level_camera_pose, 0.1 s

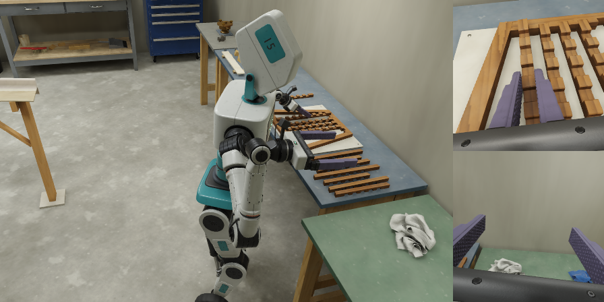R 365 637 918, 98 7 20, 20 1 -98, 128. L 510 1093 1909, 80 57 19, 28 -7 -96, 19. Base. Camera 1130, 2 58 81, 100 -4 0
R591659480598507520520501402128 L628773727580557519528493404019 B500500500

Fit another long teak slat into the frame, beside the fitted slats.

L627774727579558522528498404000
